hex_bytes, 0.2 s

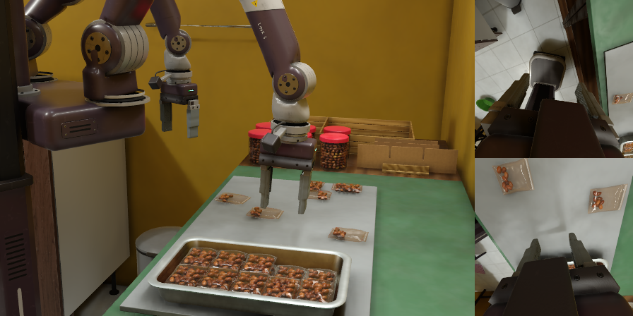R 87 362 1033, -6 100 1, 96 6 -26, 59. L -148 329 1506, 0 100 0, 70 0 -71, 94. Base. Camera 1248, 0 26 97, 100 -1 0

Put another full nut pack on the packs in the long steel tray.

AEF82380F7A57F78195FA800800800800800800000800800800
